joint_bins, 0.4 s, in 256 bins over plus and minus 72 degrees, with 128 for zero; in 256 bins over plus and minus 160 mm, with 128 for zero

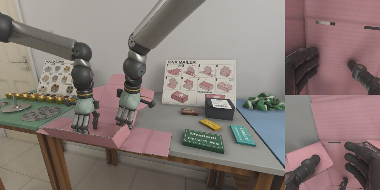R joints 92 36 -122 103 -42 -9 -29, 537 -130 841, 19 23 -95, -98 0 -20, 45, tips 0 -32 145, 23 31 146, 0 30 146, -23 31 147. L joints 77 12 -104 85 -72 -9 -13, 474 22 801, -4 -1 -100, 100 7 -4, 55, tips 0 37 145, 23 -36 146, 0 -35 147, -23 -36 147. Torso joints 773. Base. Camera 55 -365 1121, 90 32 -31, 33 -94 -2

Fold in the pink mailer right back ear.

122 117 130 120 128 125 131 90 128 128 128 128 128 128 128 128 128 128 128 128 128 128 128 128 128 128 128 119 128 128 128 128 128 128 128 128 128 128 128 128 128 128 128 128
